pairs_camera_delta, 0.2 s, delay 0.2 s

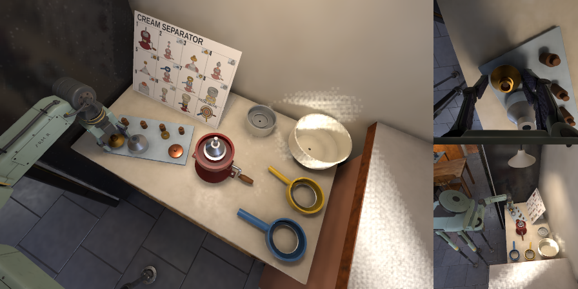R -370 -19 714, -5 44 90, 58 -72 38, 68. Base. Camera 690, 4 -44 -90

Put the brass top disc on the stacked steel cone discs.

grip=-17 | base forward=+0 left=+0 turn_left=+0.0
